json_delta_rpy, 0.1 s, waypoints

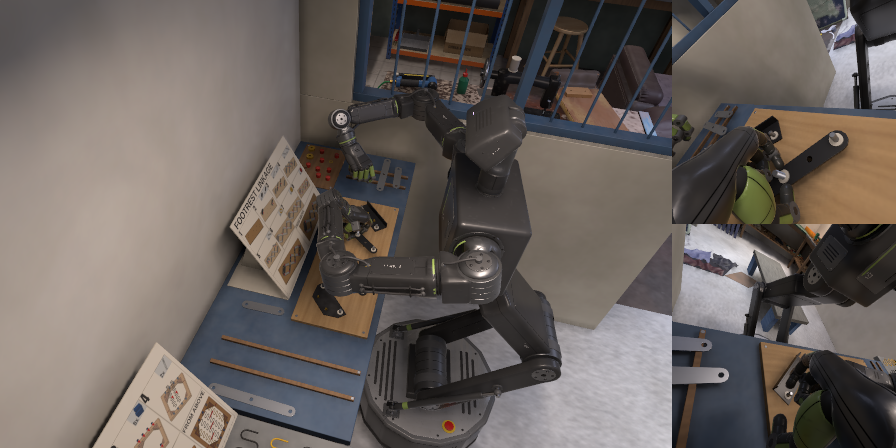R 353 -346 889, -1 1 -100, -77 64 2, 20, tips 16 22 107, 17 71 107, 7 44 74, -9 40 66, -22 39 59. L 336 -139 821, 0 0 -100, 71 70 0, 10, tips 17 -29 106, 18 -64 108, 6 -44 68, -10 -41 60, -21 -40 54. Base. Camera 291 921 1950, 8 -70 -71, -99 -15 4

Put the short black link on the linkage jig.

{"right": {"position": {"x": 0.2, "y": 0.6, "z": 0.3}, "rotation": {"roll": -0.1, "pitch": -0.1, "yaw": -0.4}, "thumb": {"thumb_x": 0.0, "thumb_y": 0.1, "thumb_z": 0.0}, "index": {"index_x": -0.5, "index_y": 0.2, "index_z": -0.3}, "middle": {"middle_x": 0.0, "middle_y": 0.0, "middle_z": 0.1}, "ring": {"ring_x": 0.0, "ring_y": 0.0, "ring_z": 0.1}, "little": {"little_x": 0.1, "little_y": 0.0, "little_z": 0.0}}, "left": {"position": {"x": 3.9, "y": 0.1, "z": -2.1}, "rotation": {"roll": 0.1, "pitch": 0.0, "yaw": 0.4}, "grip": 0.07, "thumb": {"thumb_x": 0.4, "thumb_y": -2.7, "thumb_z": -1.7}, "index": {"index_x": 0.7, "index_y": 4.7, "index_z": -2.0}, "middle": {"middle_x": 0.0, "middle_y": 0.0, "middle_z": -0.1}, "ring": {"ring_x": -0.3, "ring_y": 0.6, "ring_z": 1.4}, "little": {"little_x": 0.9, "little_y": 0.1, "little_z": 1.1}}, "base": {"forward": -0.1, "left": 0.2, "turn_left": 0.0}}
